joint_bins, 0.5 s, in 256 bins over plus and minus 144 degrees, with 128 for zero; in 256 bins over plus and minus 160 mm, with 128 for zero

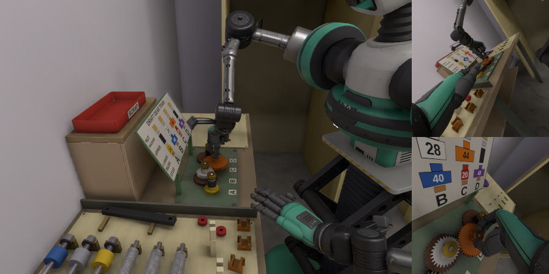R joints -60 143 45 118 82 -90 166, 406 -240 76, 1 0 -100, 0 -100 0, 17, tips 15 30 124, 23 63 125, 5 63 125, -10 40 61, -21 39 55. L joints -1 78 -33 131 125 -18 -80, 320 110 52, 16 -44 -88, -31 83 -47, 29, tips 55 -104 74, 26 -141 100, 5 -153 102, -18 -145 97, -40 -122 85. Torso joints 237. Base. Camera 575 507 547, -16 -87 -47, -98 20 -3

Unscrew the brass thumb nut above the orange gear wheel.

140 117 112 144 95 146 96 14 126 110 136 129 137 131 129 137 132 128 129 126 128 129 126 128 128 128 128 128 128 128 77 128 128 128 128 128 128 128 128 128 128 128 128 128 128 128 128 128 128 128
